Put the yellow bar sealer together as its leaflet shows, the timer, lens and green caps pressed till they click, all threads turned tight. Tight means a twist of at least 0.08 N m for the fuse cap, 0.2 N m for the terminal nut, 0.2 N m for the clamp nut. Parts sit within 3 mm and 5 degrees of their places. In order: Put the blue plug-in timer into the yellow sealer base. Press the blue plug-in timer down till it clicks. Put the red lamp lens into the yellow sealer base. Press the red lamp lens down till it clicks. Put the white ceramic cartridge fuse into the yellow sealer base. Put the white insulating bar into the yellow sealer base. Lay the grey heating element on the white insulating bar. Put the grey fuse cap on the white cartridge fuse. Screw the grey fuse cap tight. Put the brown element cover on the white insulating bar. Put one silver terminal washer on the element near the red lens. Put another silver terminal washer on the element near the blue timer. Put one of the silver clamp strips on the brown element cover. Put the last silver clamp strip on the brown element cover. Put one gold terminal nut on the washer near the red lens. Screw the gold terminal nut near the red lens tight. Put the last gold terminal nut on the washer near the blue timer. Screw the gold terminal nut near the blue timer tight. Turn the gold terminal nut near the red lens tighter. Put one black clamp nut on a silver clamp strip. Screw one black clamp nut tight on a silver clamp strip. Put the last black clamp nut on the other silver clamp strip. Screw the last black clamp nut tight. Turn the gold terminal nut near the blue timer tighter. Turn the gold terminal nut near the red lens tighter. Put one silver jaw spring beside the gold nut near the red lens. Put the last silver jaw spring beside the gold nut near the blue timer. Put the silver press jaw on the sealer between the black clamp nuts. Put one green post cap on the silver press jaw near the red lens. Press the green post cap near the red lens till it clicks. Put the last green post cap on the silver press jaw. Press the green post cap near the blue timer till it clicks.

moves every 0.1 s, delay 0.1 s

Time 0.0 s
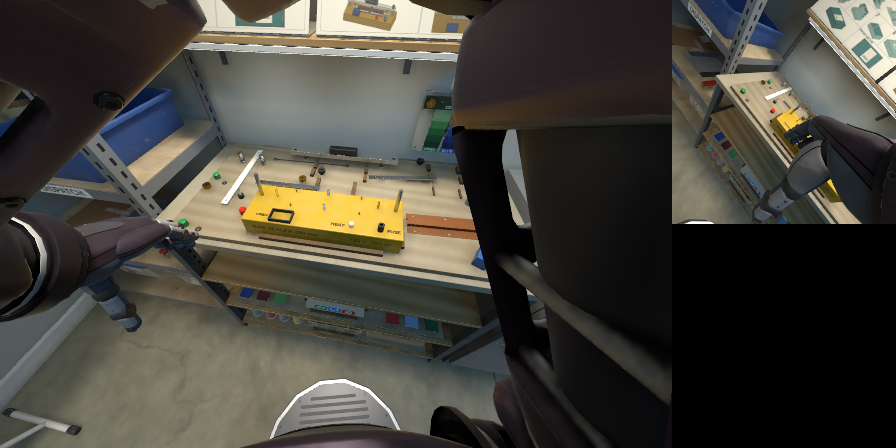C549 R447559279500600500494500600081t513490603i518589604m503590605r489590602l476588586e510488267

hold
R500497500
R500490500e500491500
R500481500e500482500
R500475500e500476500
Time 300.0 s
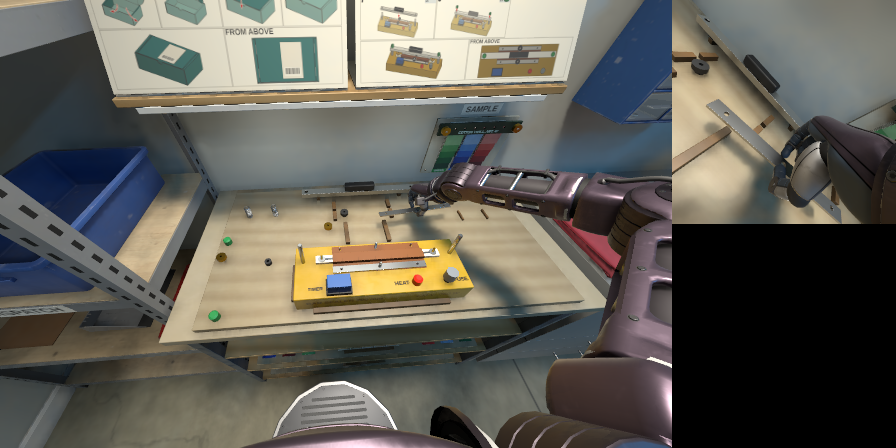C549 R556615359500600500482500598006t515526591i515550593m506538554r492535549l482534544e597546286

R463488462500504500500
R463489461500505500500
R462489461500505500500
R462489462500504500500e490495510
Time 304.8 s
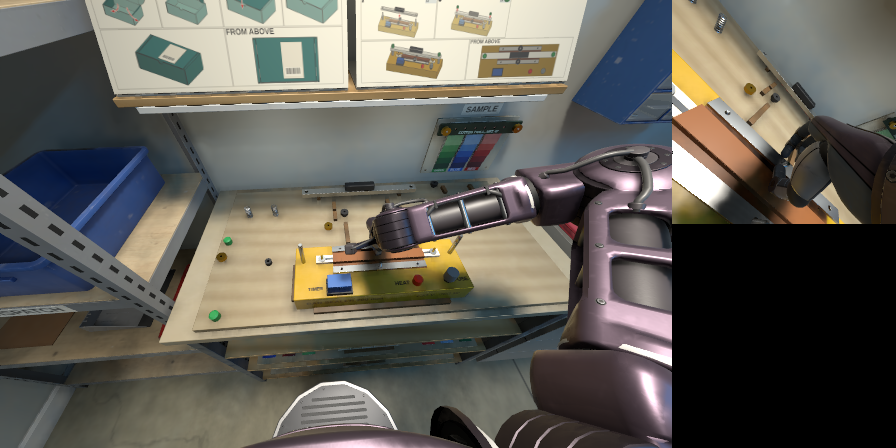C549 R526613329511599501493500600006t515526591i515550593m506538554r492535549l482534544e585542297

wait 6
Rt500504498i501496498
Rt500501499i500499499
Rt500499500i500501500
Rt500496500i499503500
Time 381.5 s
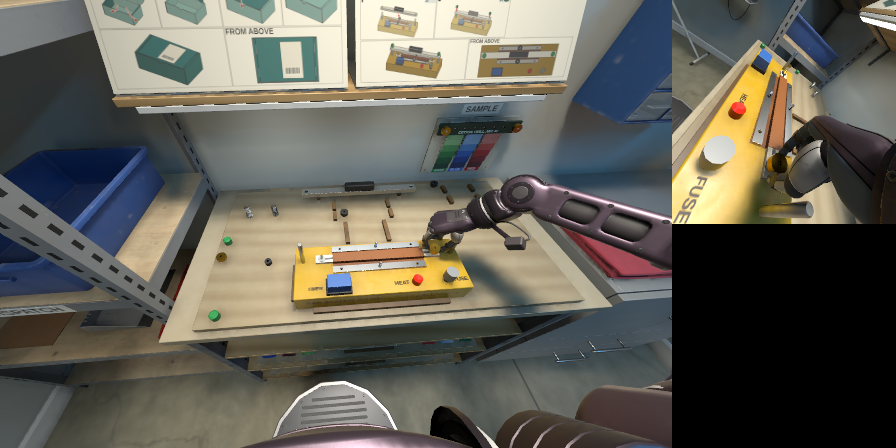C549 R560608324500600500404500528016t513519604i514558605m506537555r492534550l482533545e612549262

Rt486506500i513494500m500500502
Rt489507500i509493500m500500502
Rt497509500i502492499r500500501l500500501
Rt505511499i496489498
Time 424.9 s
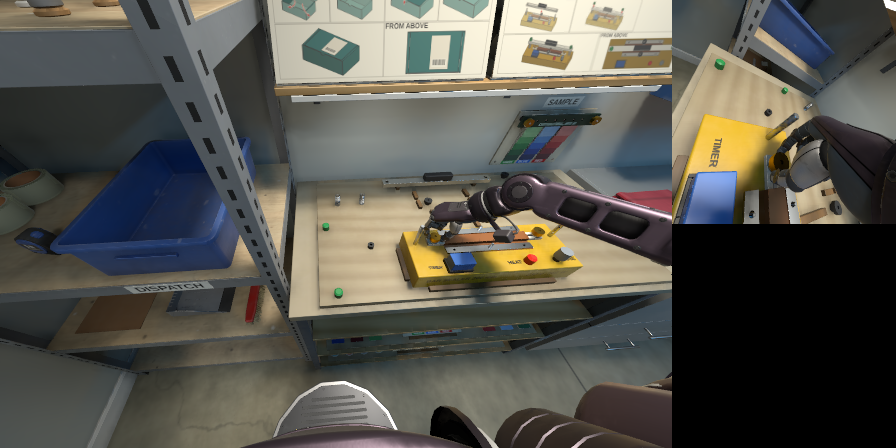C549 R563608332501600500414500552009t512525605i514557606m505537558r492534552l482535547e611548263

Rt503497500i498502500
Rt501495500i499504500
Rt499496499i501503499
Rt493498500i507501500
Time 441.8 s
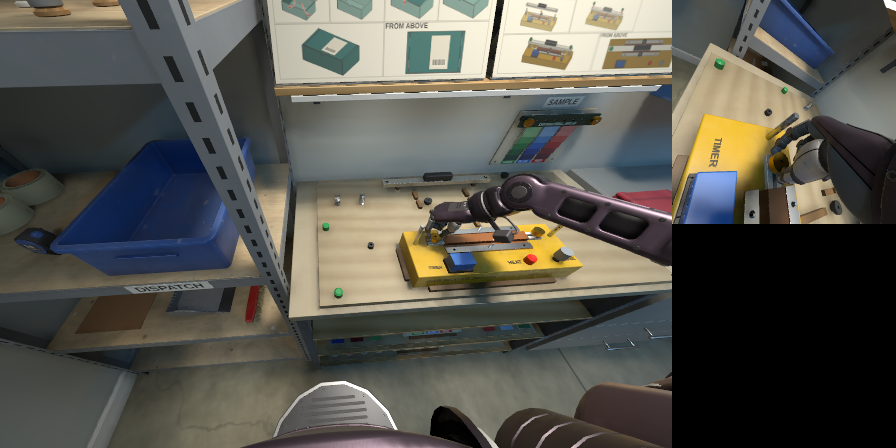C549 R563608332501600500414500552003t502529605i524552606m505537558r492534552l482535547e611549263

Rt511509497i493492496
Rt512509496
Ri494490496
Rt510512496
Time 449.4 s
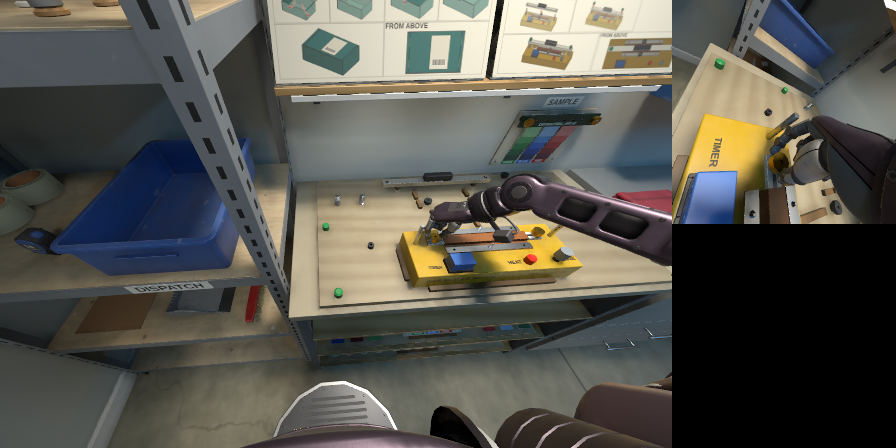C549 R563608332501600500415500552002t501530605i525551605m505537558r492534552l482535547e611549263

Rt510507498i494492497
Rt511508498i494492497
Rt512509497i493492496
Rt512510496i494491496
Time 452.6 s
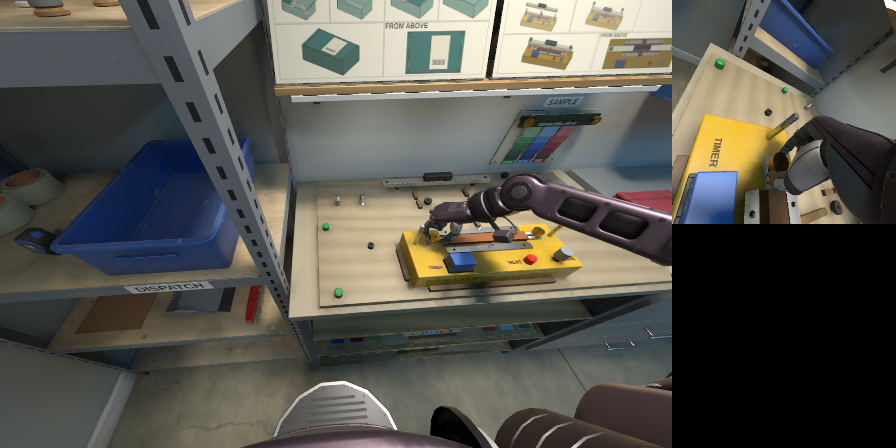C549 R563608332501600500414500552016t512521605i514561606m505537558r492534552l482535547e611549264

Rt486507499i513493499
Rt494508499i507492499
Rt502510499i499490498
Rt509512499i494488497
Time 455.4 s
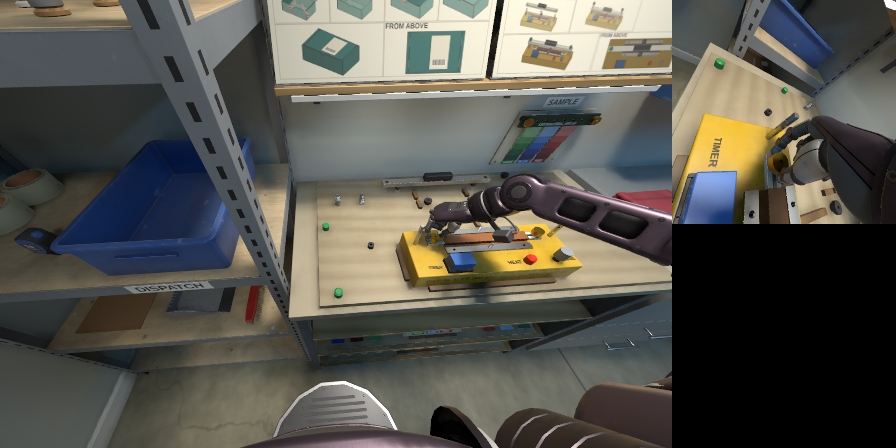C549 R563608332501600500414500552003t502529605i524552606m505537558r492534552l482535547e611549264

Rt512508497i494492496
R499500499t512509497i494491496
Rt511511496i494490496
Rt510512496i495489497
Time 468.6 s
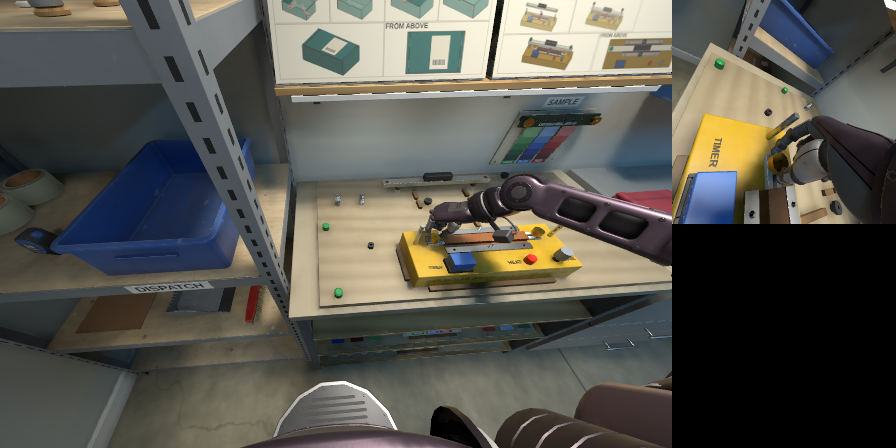C549 R563609332501600500414500552003t502529605i523552606m506537559r492534553l482533548e611549264

Rt511508497i494492496
Rt511509497i494491496
Rt511510497i494490497
Rt510511497i495489497
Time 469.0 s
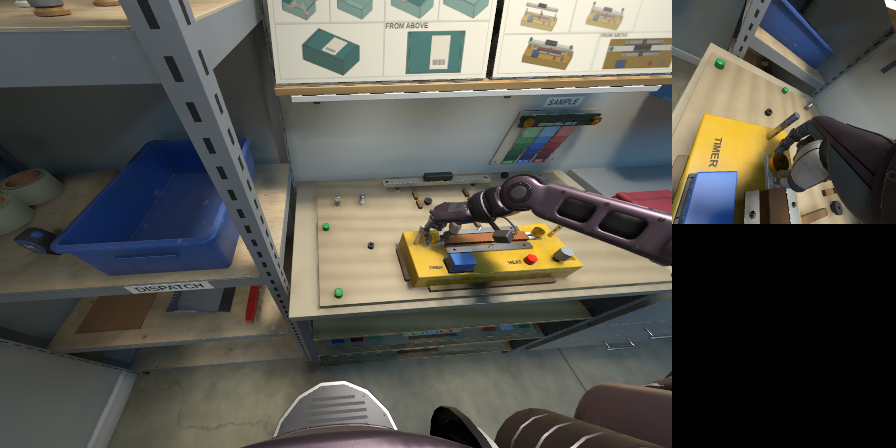C549 R563609332501600500414500552008t507526605i517556606m506537559r492534553l482533548e611549264

Rt509511496
Rt504498500i497501500
Rt503495500i499504500
Rt501495500i500504500
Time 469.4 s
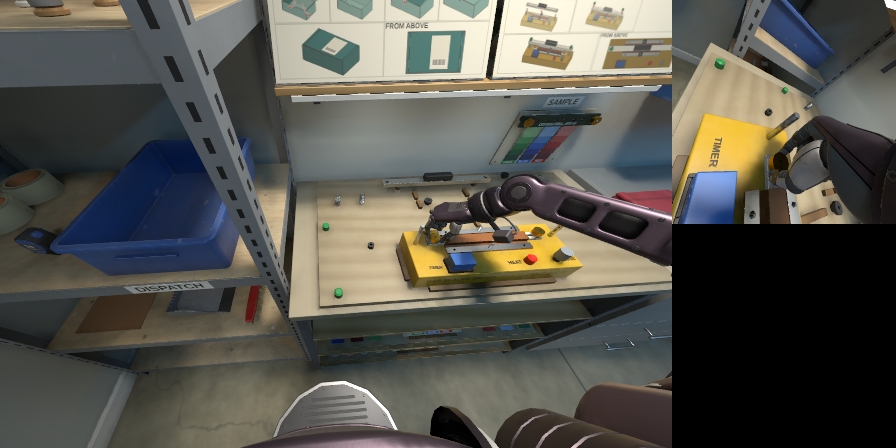C549 R563609332501600500414500552012t512523605i512558606m506537559r492534553l482533548e611549264

Rt496497500i504503500
Rt490501500i510499500
Rt486505500i513495500
Rt488506500i512494500
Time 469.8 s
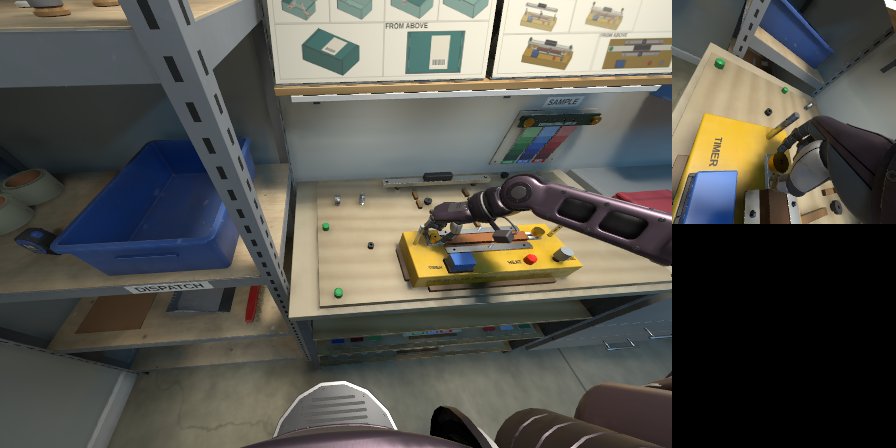C549 R563609332501600500415500552014t504522605i521559606m506537559r492534553l482533548e611549264

Rt495508499i504492499
Rt504511499i497490498
Rt509513499i493487497
Rt511508500i495491498
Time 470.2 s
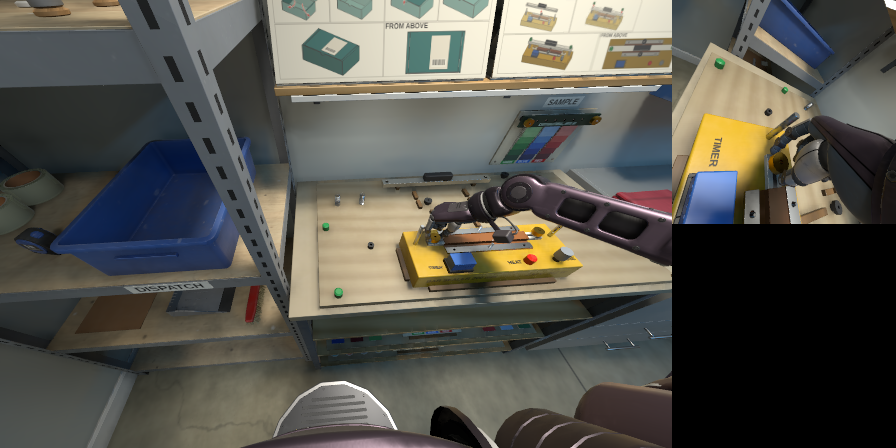C549 R563609332501600500414500552002t500530604i525551606m506537559r492534553l482533548e611549264

Rt510506499i495492497
Ri495492497
Rt510507498i494492497
Rt511507498i494492497
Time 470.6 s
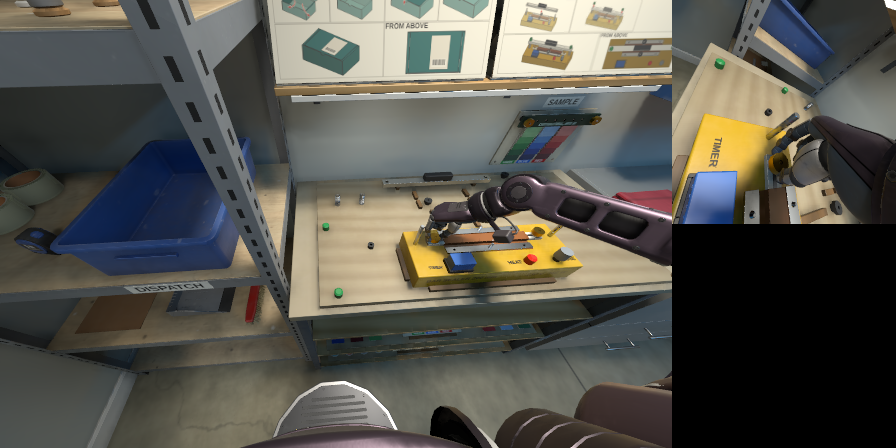C549 R563609332501600500414500552004t502529604i522553606m506537559r492534553l482533548e611549264

Rt511508497i494491496
Rt512509497i495490496
Rt511510497i495490497
Rt510511497
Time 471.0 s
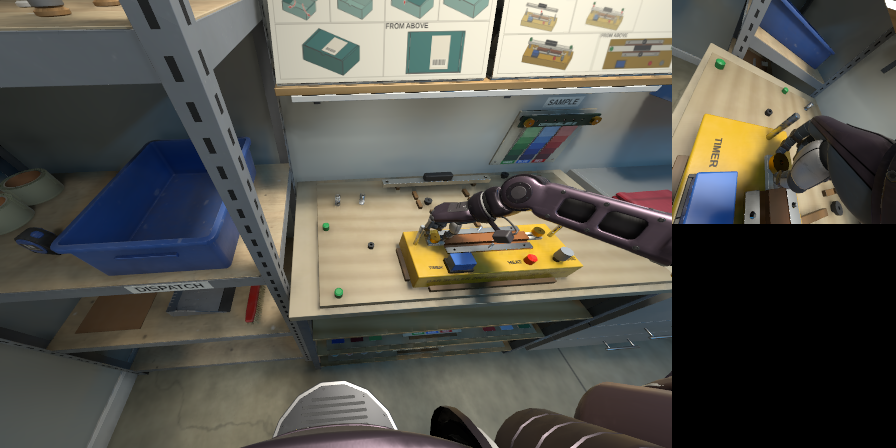C549 R563609332501600500414500552008t507526604i516556606m506537559r492534553l482533548e611549264

Rt506511497
Rt505505498i500494498
Rt504497500i499502500
Rt504494500i499505500
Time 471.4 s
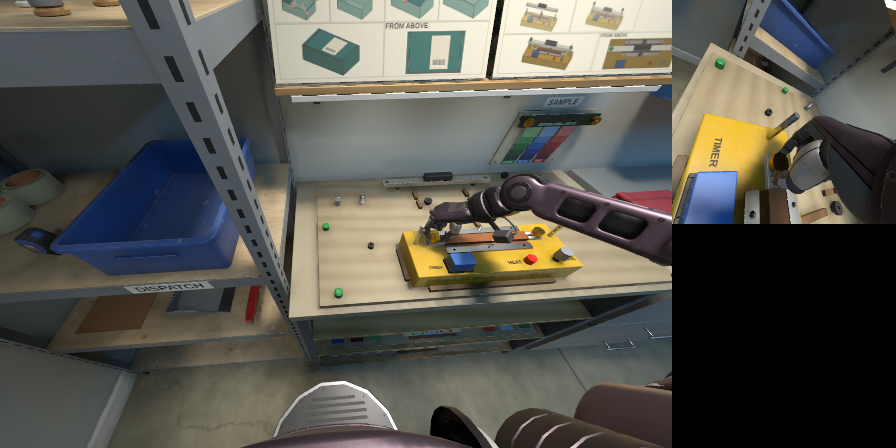C549 R563609332501600500414500552011t510524604i513557606m506537559r492534553l482533548e611549264

Ri499504500
Rt501497500
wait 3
Rt499499500i500499499m500500502r500500502l500500501
Rr499500502
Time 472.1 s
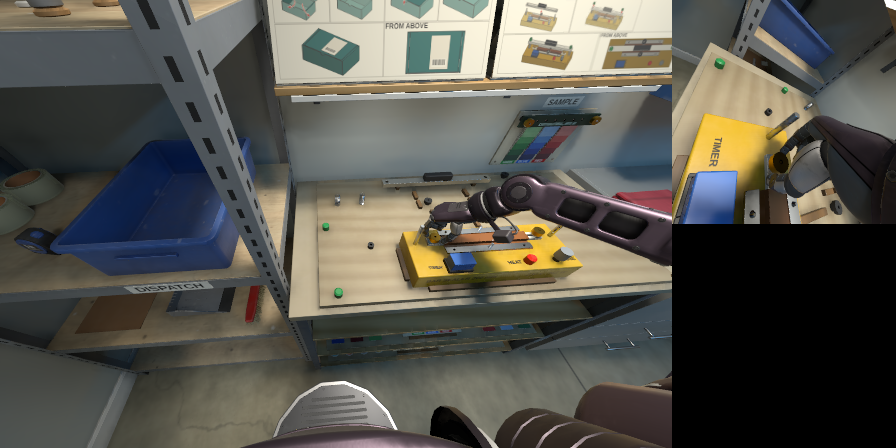C549 R563609332501600500414500552017t512519604i512560605m506537560r492534555l482533548e611549264

Rl500500502
R498500500t500499500m499500502
R497500501r500500501
R497500501
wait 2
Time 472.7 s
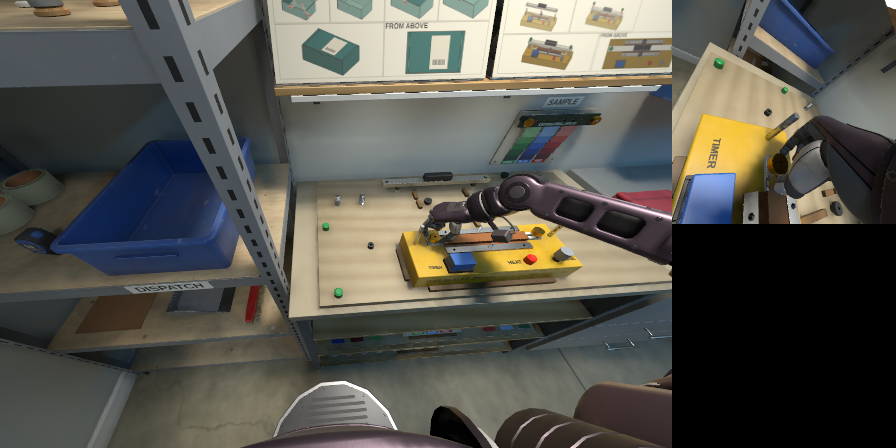C549 R563609332501600500415500552018t512518604i512560605m505537562r492534556l482533550e611548264

R499500499500500501500t500504500i500497500
R499500499499500501500t500505500i500496500
Ri500496500
Rt500499500i500496500
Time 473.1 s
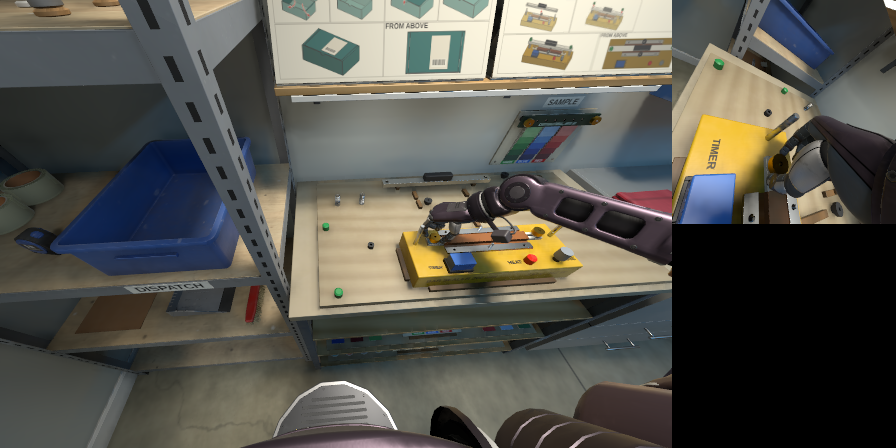C549 R563609332500600500414500552014t512521605i513558605m505537562r492534556l482533550e611549264

Rt500499500i500496500
Ri500495500
Rt501507499i501494499
Rt502520494i503483494m500500498r500500498l500500499
Rt504530488i505474487m500500497l501500498
R499499499t504532486i505472485r500500497
Ri505471485m500500497l501500498
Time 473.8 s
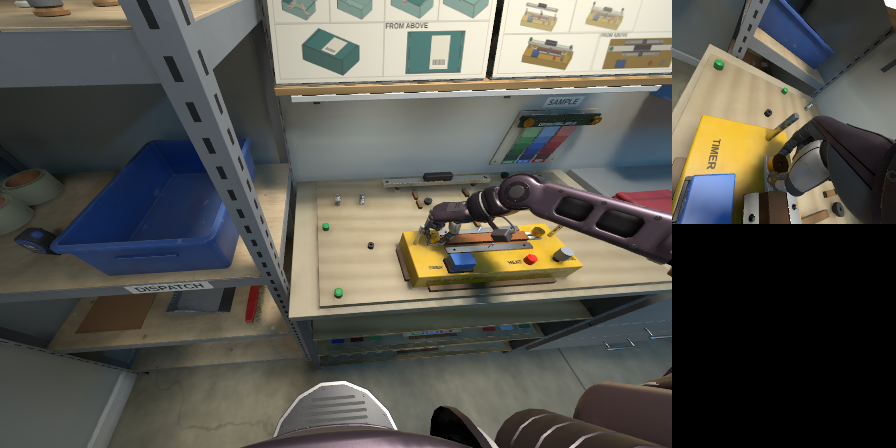C549 R563609332500600499414500552010t511523604i513553605m505537559r492534553l483533548e611549264

Rr500500498l500500498
Rm500500497r500500498l500500498
Rr500500498l500500498
hold
Rm501500498r500500498l500501498
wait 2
R499499500500503500500t506531486m500500498r500501498l500501499
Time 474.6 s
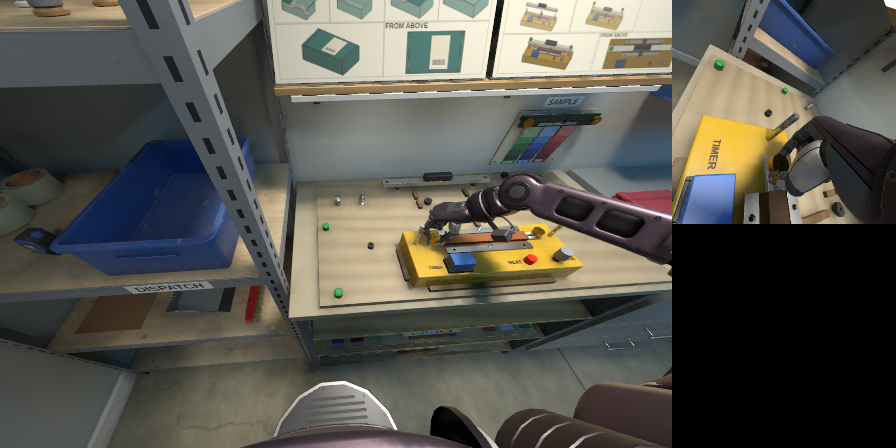C549 R563609332500600499414500552010t511523604i513553605m506537555r492533549l482534544e611549264

R499499500500509500500
R499499500501513500500
R499499500501515500500
R499499500500516500500
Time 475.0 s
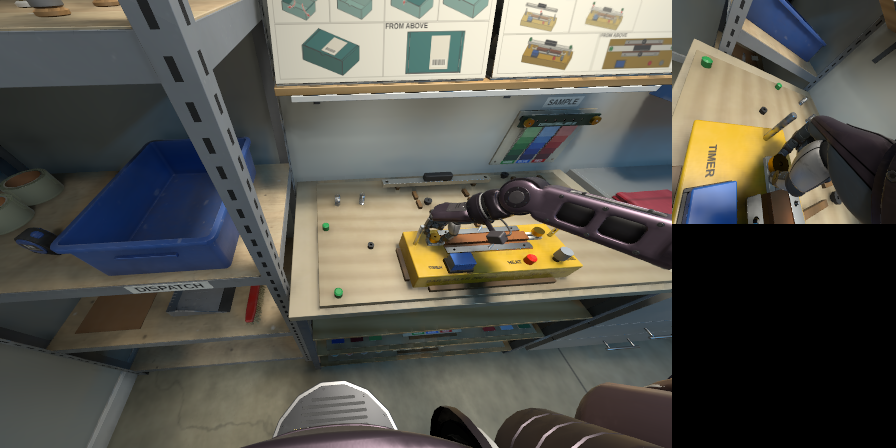C549 R563609332499600500423500564010t511523604i514553605m506537553r492534548l482534543e612549262

R499499500500516500500i505472486m500501499r500501499l500501499
R499499500500516500500
R499499500500516500500
R500499500500516500500
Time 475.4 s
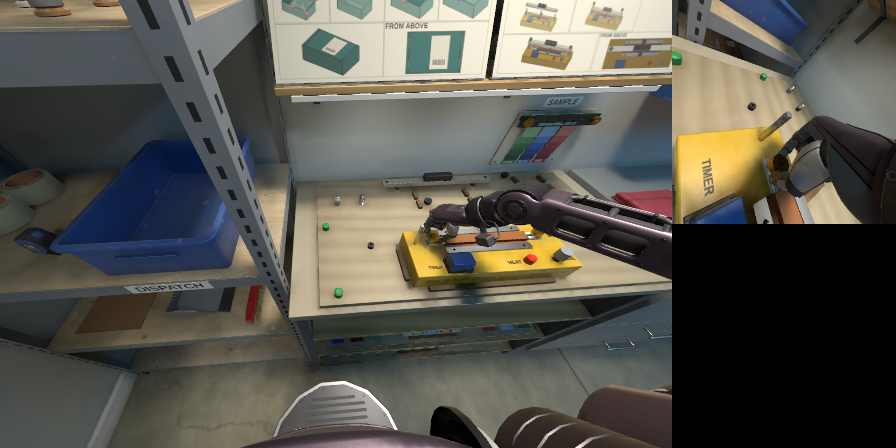C549 R563609332499600500438500579010t510523604i513553605m506538552r492535547l482535542e613549260

R500499500500516500500t509532486r499501500
R500499500500516500500
R500499500500516500500
R500499500500515500500
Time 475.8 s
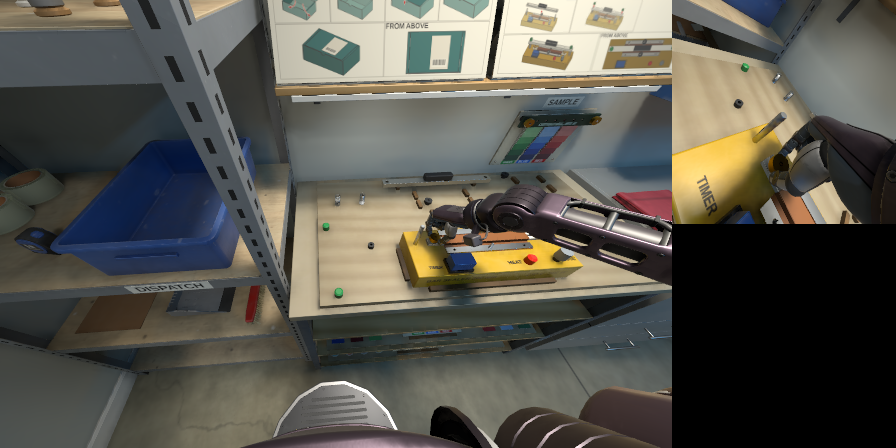C549 R563609332499600500456500590010t511523604i513553605m506538552r491536547l482535542e613549260

R499499500500516500500
R499499500500514500500
R499499500500510500500
R500499499500507500500
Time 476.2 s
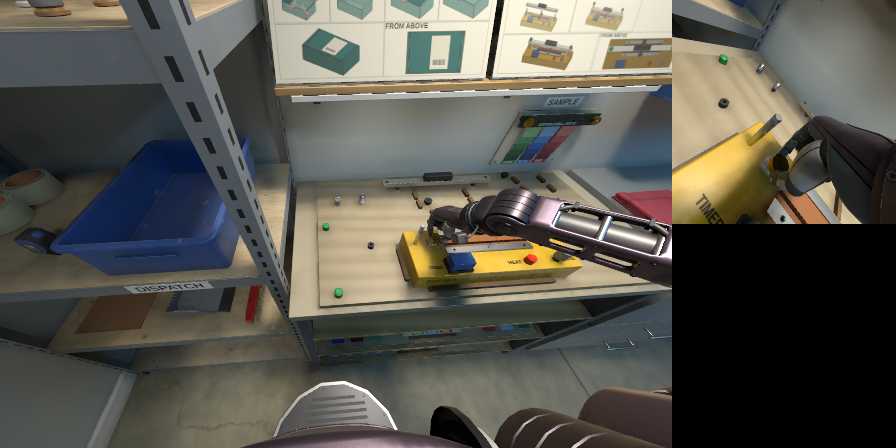C549 R563609332499600500473500596010t511523604i513553605m506538552r491536547l482535542e613549260

R500499499500505499500
R500499500500505499500
R500499500500505500500
R500499499500508500500
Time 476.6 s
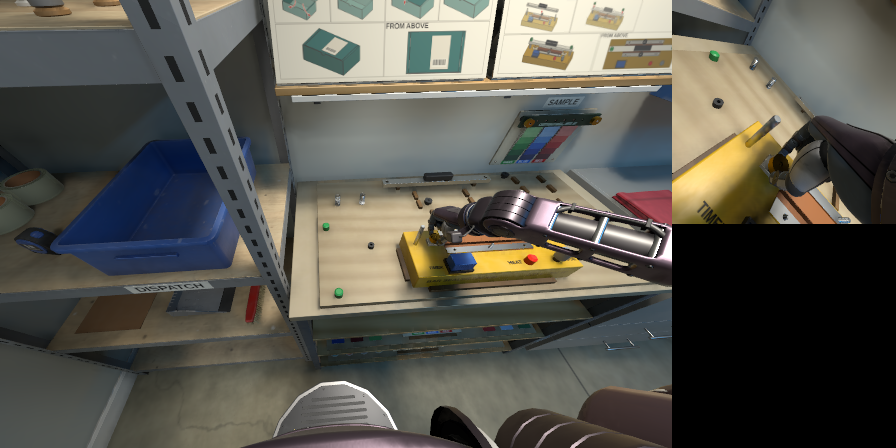C549 R563609332500600500479500598010t511523604i513553605m506538552r491536547l482535542e613549261

R500499499500512500500e498495503
R500499499500515500500t509532486i505472487
R500499499500516500500
R500499499500514500500
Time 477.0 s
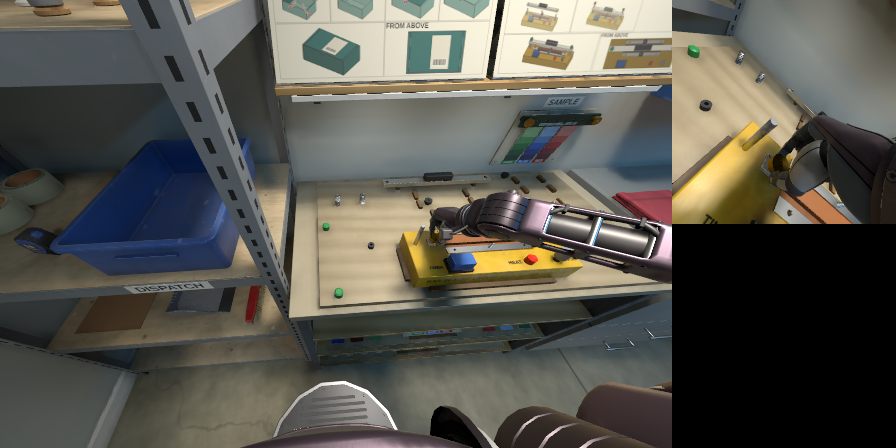C549 R563609332499600500496500600010t511523604i513554605m506538552r491536547l482535542e612548263

R500499500500510500500
R500499500500507499500
R499499500500506499500
R500499500500505500500
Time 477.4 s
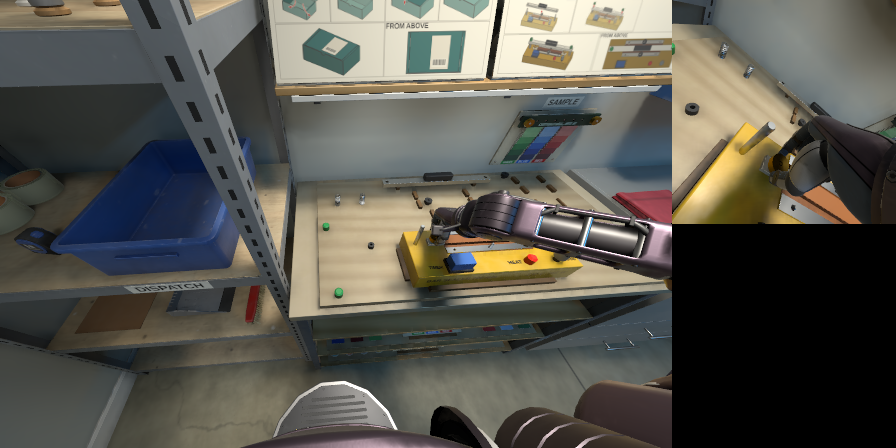C549 R563609332500600500507500600010t510524604i514554605m506538552r491536547l482535542e611548265

R500499499500505500500t511532485
R500499499500506500500
R500499499499506500500
R500499499499505500500
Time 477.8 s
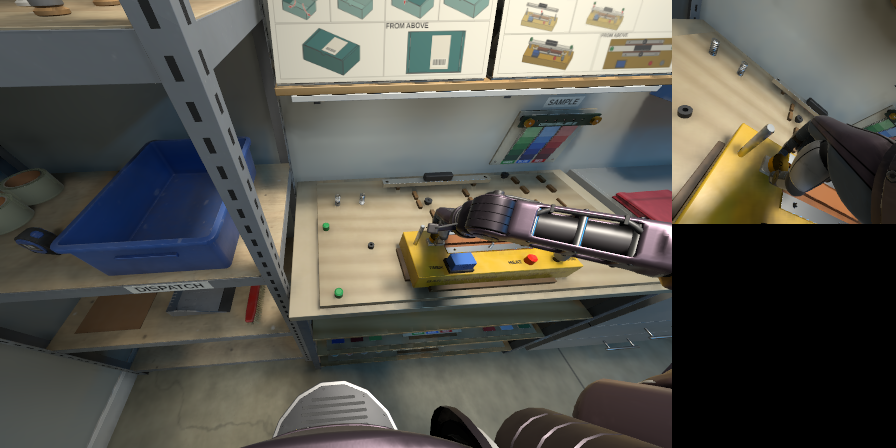C549 R563609332499600500514500599010t511523604i513554605m506538552r491536547l482535542e611548266

R500499499500505499500
R499499499500506499500
R500499499500506500500
R500499499500506500500
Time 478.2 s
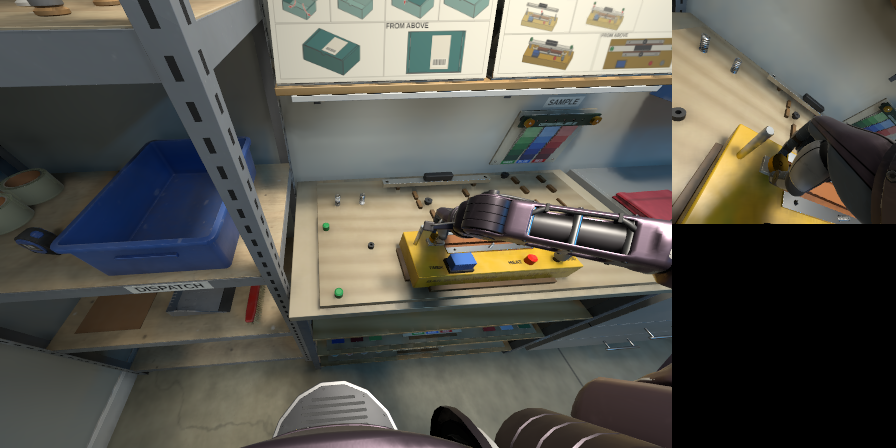C549 R563609332500600500520500598010t510524604i514554605m506538552r491536547l482535542e610548267

R500499499500506500500
R499499499500506500500
R500499499500506500500
R500499499500506500500t512532485
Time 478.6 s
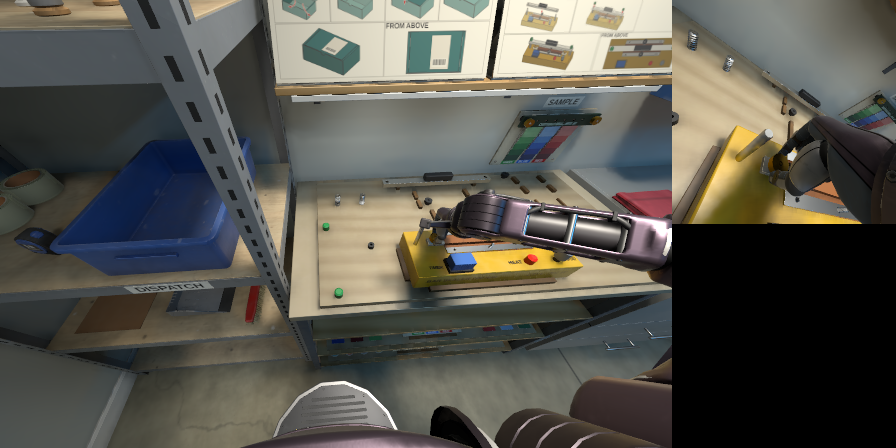C549 R563609332499600500528500596010t511524604i514554605m506538552r491536547l482535542e609548268

R500499499500506499500
R500499499500506499500
R499499499500505500500
R499499499500506500500
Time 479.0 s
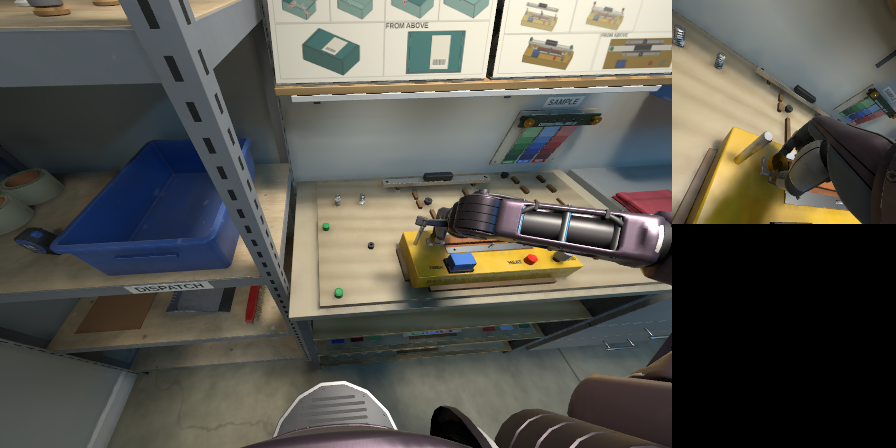C549 R563609332500600500534500594010t513523604i514554605m506538552r491536547l482535542e608547270

R499499499500506500500
R499499499500506500500
R499499499500506500500
R499499499500506500500
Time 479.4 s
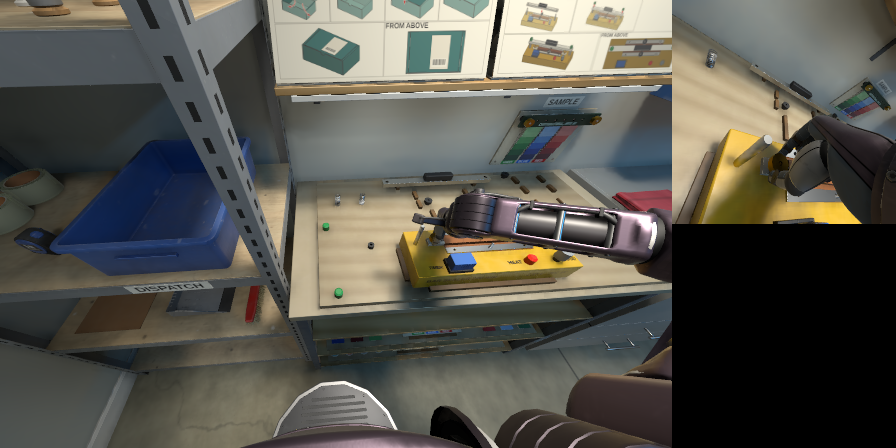C549 R563609332500600500540500591010t512523604i514554605m506538552r491536547l482535542e608547271

R499499499500500500500
hold
hold
hold
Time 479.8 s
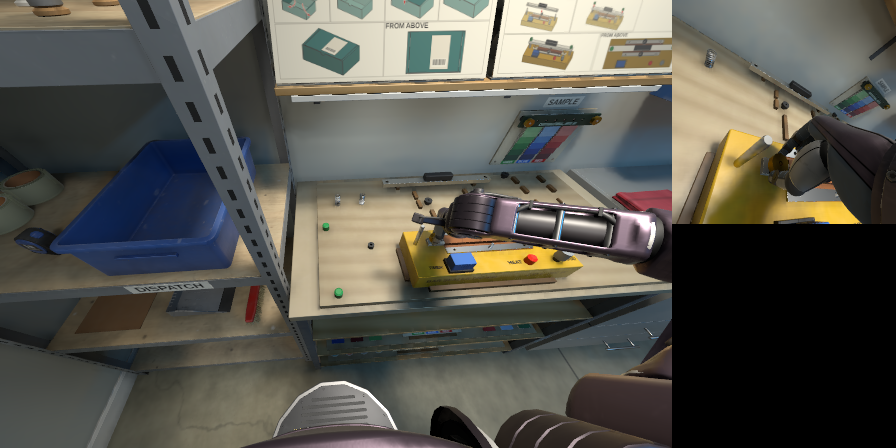C549 R563609332499600500540500592010t512524604i514554605m506538552r491536547l482535542e608548271

hold
Rt511528488i504475489
Rt505512497i501489497
Rt500499500i500501500
Rt500497500i500503500
Rt501496500i500504500
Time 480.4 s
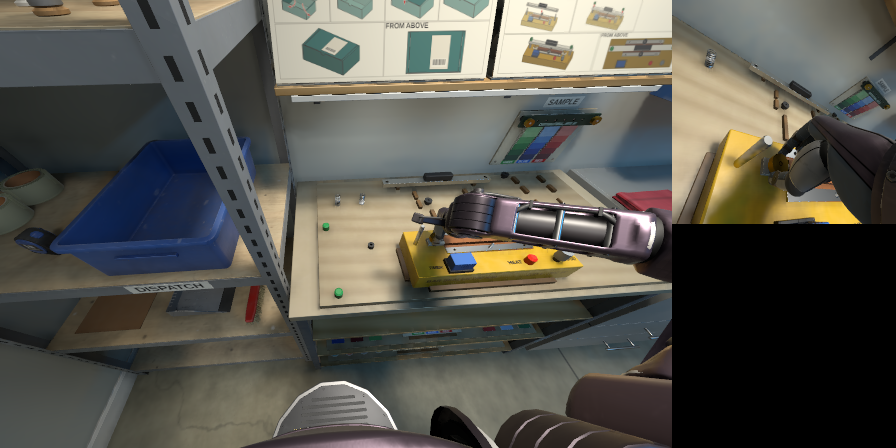C549 R563609332499600500540500592014t511521604i513557606m506538552r491536547l482535542e608547271

Rt502493500i500507500m500499504r500498502l500499503
Ri500507500m500499505r500498503
Rt501497500i500503500r500499505l501498505
Ri499500500m500500505r500500503l500499502
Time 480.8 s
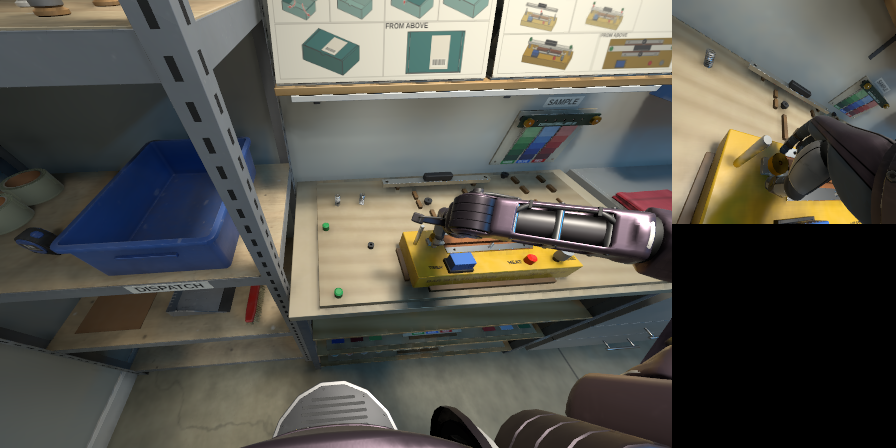C549 R563609332499600500540500591023t512515604i513564606m506537557r491534550l482534546e608547272

R499498500t500501500m500500505r500500502l501498503
R499496500r500500502l501499502
R499493499m500500503l501499502
R499490499r500500502
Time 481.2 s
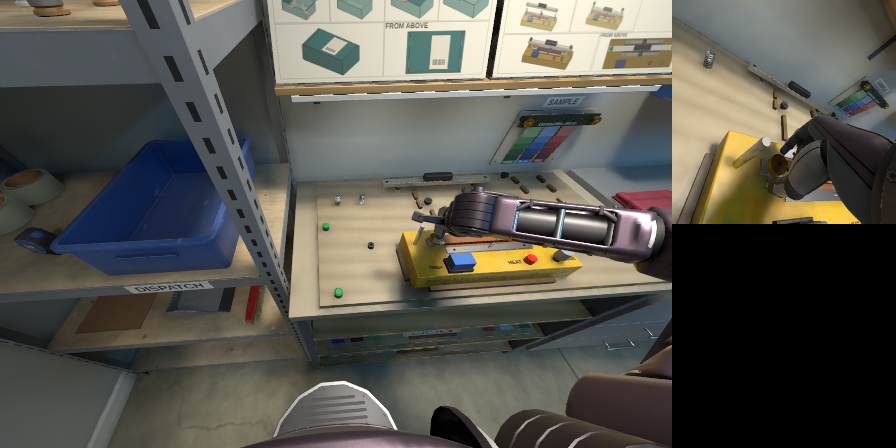C549 R563607332499600500540500591021t513516604i512562606m506537562r491534553l482532549e608547271

R499487499r500500502l500500501
R499485500
R499489500
R499495499l500500501
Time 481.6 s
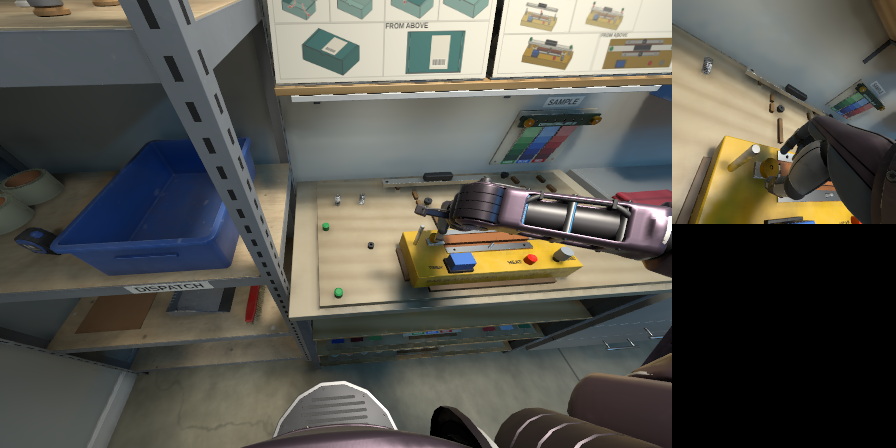C549 R563603332499600500540500591021t513516604i512562606m506537562r491534555l482532549e608546270

hold
hold
R499499500
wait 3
R498495499
R498491499500500499500
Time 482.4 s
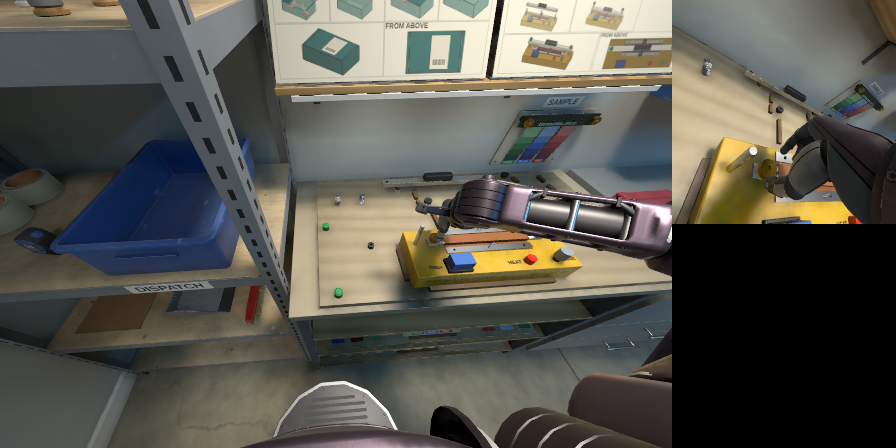C549 R563602332499600500540500591021t513516604i512562606m506537562r491534555l482532550e608546270

R499492499
R499496500
hold
hold
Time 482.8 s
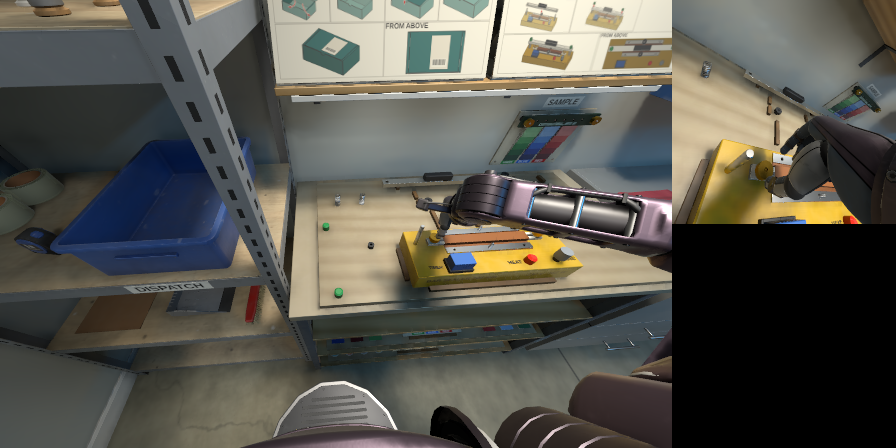C549 R563600332500600500540500591021t513516604i512562606m506537562r491534555l482532550e608545270

hold
B500497500
B500489500
B500477500
B500465500
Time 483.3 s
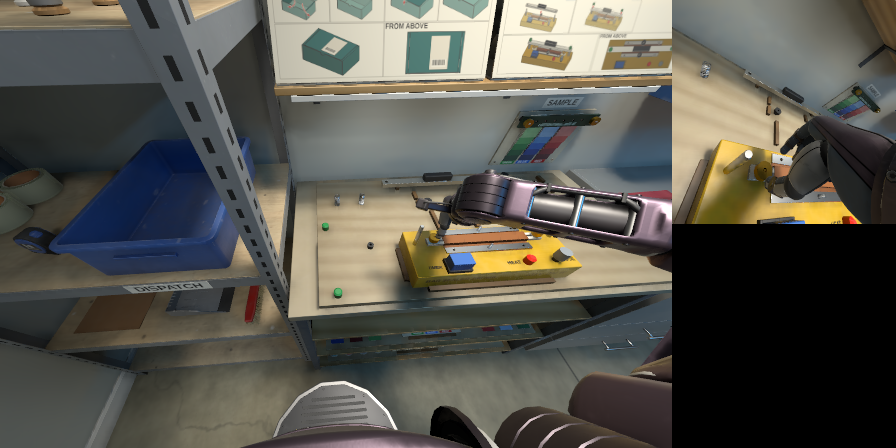C549 R564599332501600500540500591021t513516604i512562606m506537562r491534555l482532550e611545270

B501456501
B501449501
B501444501
B500443500
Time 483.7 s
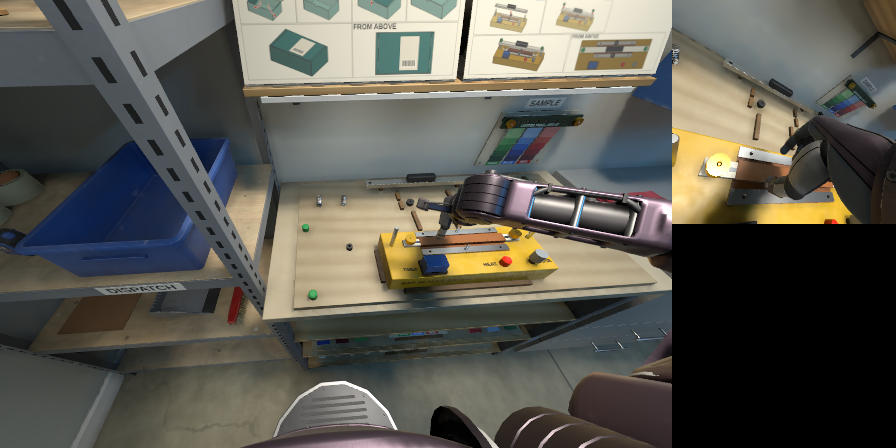C549 R563600332500600500540500591021t513516604i512562606m506537562r491534555l482532550e611545270

B500445500
B501451500
B501457501
B501467500
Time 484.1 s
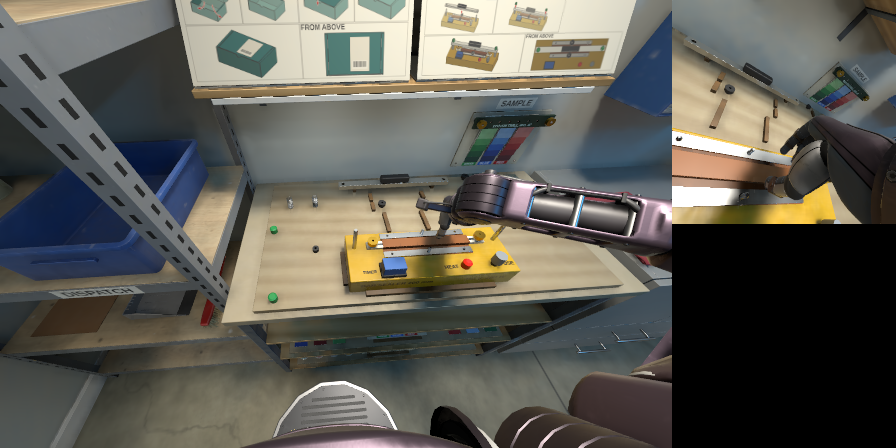C549 R563600332500600500540500591021t513516604i512562606m506537562r491534555l482532550e609545271

B500479500
B500491500
hold
hold
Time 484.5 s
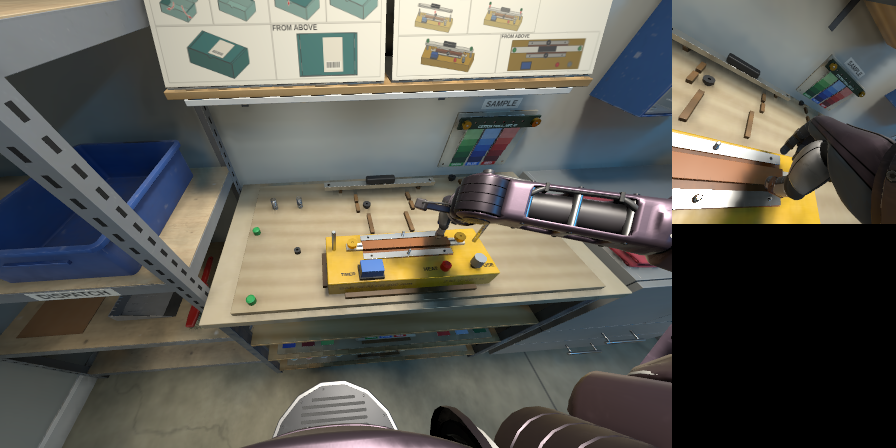C549 R562600332500600500540500592021t513516604i512562606m506537562r491534555l482532550e606545271

hold
hold
hold
hold
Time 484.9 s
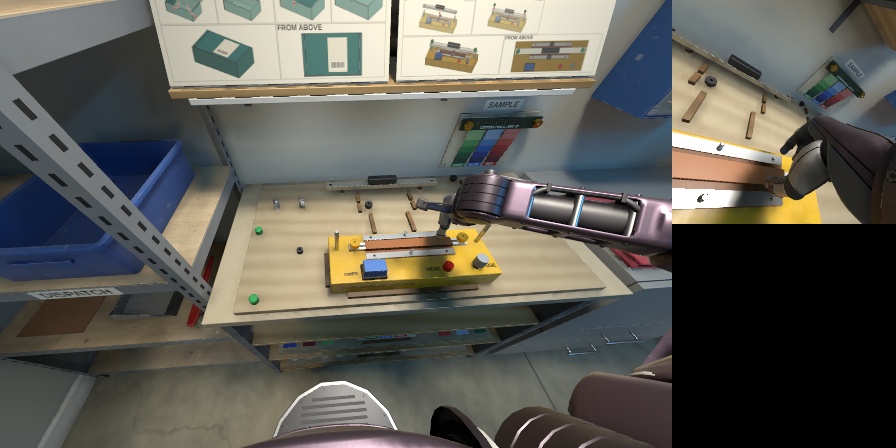C549 R563600332500600500540500591021t513516604i512562606m506537562r491534555l482532550e608545270

hold
R500499500500496500500t500501500i500498500
R502498500500492500500i500499500
R505497499500486500500
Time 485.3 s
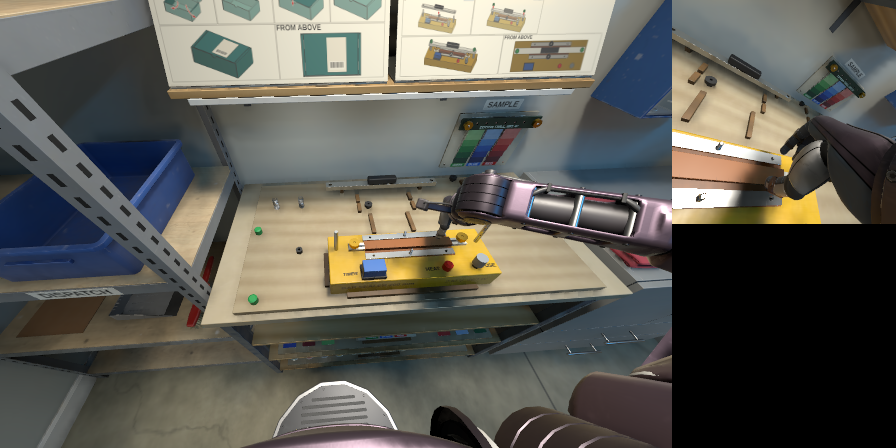C549 R563600332500600500537500593020t513517604i512562606m506537562r491534555l482532550e609545269

R506496499500482500500
R506496499500480500500
R506496500501480500500
R506496500500479500500
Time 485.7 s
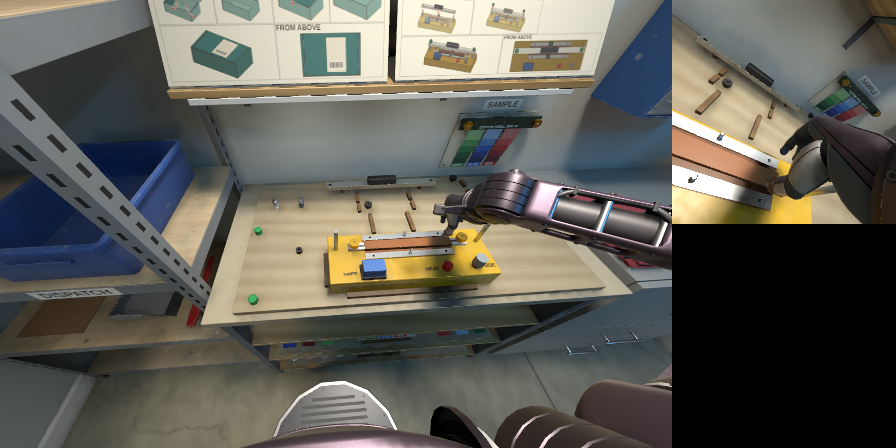C549 R566598332500600500514500599020t513517604i513561606m506537562r491534555l482532550e612547261

R507496500500479500500
R507497500500479500500
R507497500500479500500
R506496500500479500500
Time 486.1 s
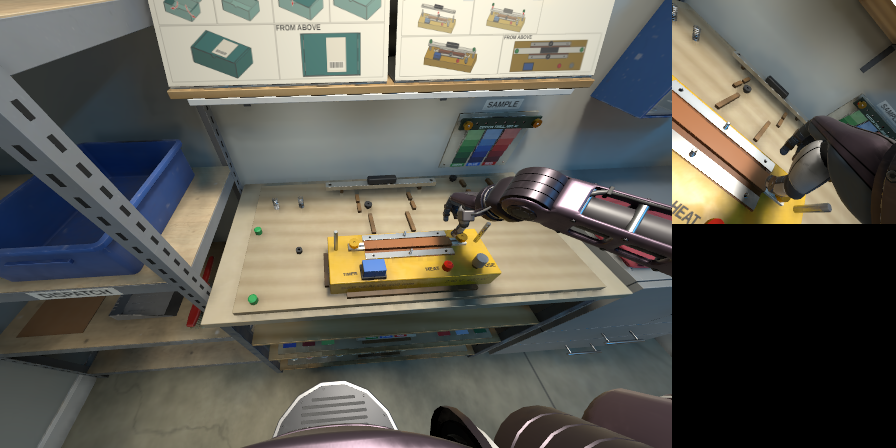C549 R569597332500600500486500599020t513517604i513561606m506537562r491534555l482532550e614549255

R506496500500480500500
R506496500500480500500
R506497500500479500500
R506497500501479500500
